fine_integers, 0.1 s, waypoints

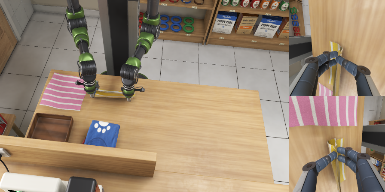R 414 -71 84, -41 0 -91, -91 1 41, 0, tips 0 -8 143, 12 9 145, -12 8 145. L 415 138 84, -41 0 -91, 91 -1 -41, 0, tips 0 6 142, 12 -6 145, -12 -7 144. Base. Camera 1273 261 1356, -56 -3 -83, -10 99 4
41403,-7150,8351,19804,-20000,-4270,0,0,-760,14254,1151,871,14453,-1151,781,14462,41477,13762,8366,-19973,-19826,4180,0,0,555,14198,1151,-586,14457,-1152,-670,14415,0,0,0

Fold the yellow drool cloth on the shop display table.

42718,-7175,7282,19544,-19750,-4648,0,0,639,13546,1151,-311,13943,-1151,-389,13950,42790,13762,7302,-19727,-19581,4595,0,0,-746,13498,1151,462,14006,-1152,385,13924,10,9,1
